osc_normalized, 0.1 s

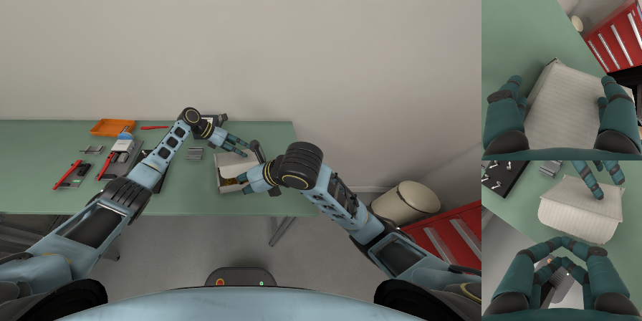R 379 -21 1012, 36 39 -85, 55 -82 -14, 0, tips 18 -5 130, 19 4 131, -19 5 131, -19 -5 131. L 575 10 941, -1 -76 -65, -67 -47 57, 112, tips 19 66 131, 19 -66 131, -19 -66 131, -19 68 131. Base. Head 0 52. Camera 129 0 1434, 61 0 -79, 0 -100 0

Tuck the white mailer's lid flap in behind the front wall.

[0.021, 0.001, -0.037, 0.000, 0.000, 0.000, 1.00, 0.000, 0.000, 0.000, 0.000, 0.000, 0.000, 0.000, 0.000, 0.000, 0.000, 0.000, 0.000, -0.003, 0.000, -0.005, -0.023, 0.024, 0.016, -1.00, 0.000, 0.000, 0.000, 0.000, 0.000, 0.000, 0.000, 0.000, 0.000, 0.000, 0.000, 0.000, 0.000, 0.000, 0.000, 0.000, 0.000]
